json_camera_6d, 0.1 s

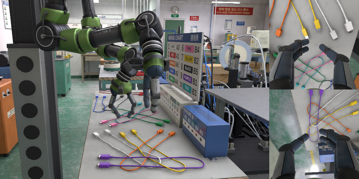R 51 45 673, -1 98 22, -12 -22 97, 28, tips 0 -23 145, 12 22 146, -12 22 146. L -45 103 954, 9 99 15, -99 8 7, 27, tips 0 23 146, 12 -22 147, -12 -22 147. Base. Camera 383, 0 -98 -22
{"right": {"position": [0.051, 0.045, 0.673], "rotation": [-0.993, 0.019, -0.114, -0.115, -0.218, 0.969], "gripper": 0.028, "thumb": [0.000, -0.023, 0.145], "index": [0.012, 0.022, 0.146], "middle": [-0.012, 0.022, 0.146]}, "left": {"position": [-0.045, 0.103, 0.954], "rotation": [-0.055, 0.152, -0.987, -0.994, 0.081, 0.068], "gripper": 0.027, "thumb": [0.000, 0.023, 0.146], "index": [0.012, -0.022, 0.147], "middle": [-0.012, -0.022, 0.147]}, "base": [0.000, 0.000, 0.000]}

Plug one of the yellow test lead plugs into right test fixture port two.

{"right": {"position": [0.051, 0.046, 0.673], "rotation": [-0.993, 0.020, -0.114, -0.115, -0.218, 0.969], "gripper": 0.028, "thumb": [0.000, -0.023, 0.145], "index": [0.012, 0.022, 0.146], "middle": [-0.012, 0.022, 0.146]}, "left": {"position": [-0.044, 0.123, 0.907], "rotation": [0.302, 0.189, -0.935, -0.953, 0.073, -0.293], "gripper": 0.028, "thumb": [0.000, 0.023, 0.146], "index": [0.012, -0.022, 0.146], "middle": [-0.012, -0.022, 0.146]}, "base": [0.000, 0.000, 0.000]}
